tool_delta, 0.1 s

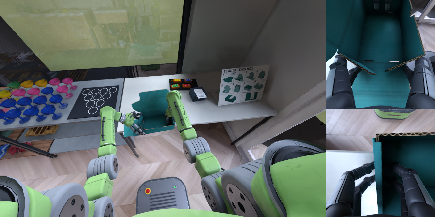R 65 715 453, 0 100 0, -98 0 -19, 7, tips 18 -13 144, 18 10 143, -18 10 143, -18 -13 144. L -159 707 412, 67 73 14, 19 2 -98, 126, tips 19 85 142, 18 -86 142, -18 -54 148, -18 66 146. Base. Head -7 52. Camera 1496, 0 78 62, 100 0 0

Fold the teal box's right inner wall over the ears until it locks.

R499501503500500500506t500495500i500506501m500506501r500496500 L490504514499499499500t501495503i500503502m500501501r500496501 B500500500 E500500
